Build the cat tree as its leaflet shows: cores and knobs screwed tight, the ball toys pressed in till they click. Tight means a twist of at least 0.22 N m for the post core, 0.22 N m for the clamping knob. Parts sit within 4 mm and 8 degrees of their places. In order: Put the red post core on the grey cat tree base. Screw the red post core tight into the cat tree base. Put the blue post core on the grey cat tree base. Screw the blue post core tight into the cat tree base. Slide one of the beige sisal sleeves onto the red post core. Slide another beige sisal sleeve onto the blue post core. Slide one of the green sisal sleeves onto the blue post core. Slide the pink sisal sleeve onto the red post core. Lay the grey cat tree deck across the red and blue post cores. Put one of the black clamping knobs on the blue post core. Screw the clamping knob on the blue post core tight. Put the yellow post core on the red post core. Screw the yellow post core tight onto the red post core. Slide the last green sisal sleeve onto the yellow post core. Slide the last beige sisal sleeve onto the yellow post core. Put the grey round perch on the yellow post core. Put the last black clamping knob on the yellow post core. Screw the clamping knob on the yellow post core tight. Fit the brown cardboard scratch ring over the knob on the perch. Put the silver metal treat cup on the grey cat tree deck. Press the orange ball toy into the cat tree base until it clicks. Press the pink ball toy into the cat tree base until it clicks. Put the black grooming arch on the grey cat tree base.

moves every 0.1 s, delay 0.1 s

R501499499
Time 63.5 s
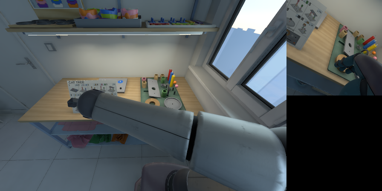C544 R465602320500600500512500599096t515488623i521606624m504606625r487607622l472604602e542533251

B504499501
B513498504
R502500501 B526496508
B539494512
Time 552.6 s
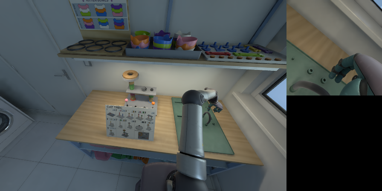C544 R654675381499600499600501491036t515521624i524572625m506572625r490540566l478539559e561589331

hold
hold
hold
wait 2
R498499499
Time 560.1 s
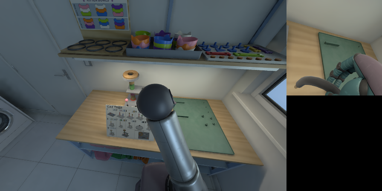C544 R544659380500600500562500578013t515532624i524560625m506560625r490543556l478542551e507551293

R432488545500481501500
R433488547500481501500
R434487547500481501500
R434488547500481500500
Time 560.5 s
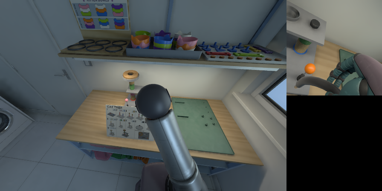C544 R523655395499600499545501589013t515532624i524560625m506560625r490543556l478542551e506554297

R435494546501481500500
R436502544501482501500
R445517539501484501500
R455530532500487501500
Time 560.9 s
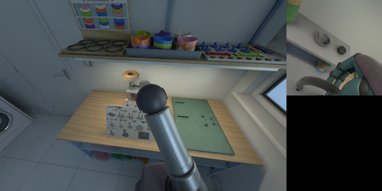C544 R502654410500600499526501597013t515532624i524560625m506560625r490543556l478542551e505561306

R470543522500491501500
R481550513
R491547506501497501500
R496538502
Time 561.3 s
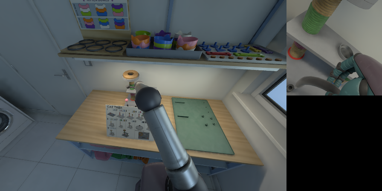C544 R492667417499600499516501599013t515532624i524560625m506560625r490543556l478542551e503572314

R499524500
hold
hold
hold
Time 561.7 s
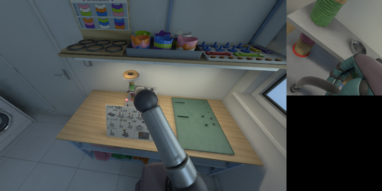C544 R491675417499600499515501599013t515532624i524560625m506560625r490543556l478542551e502575316

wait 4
R502499498
hold
hold
hold
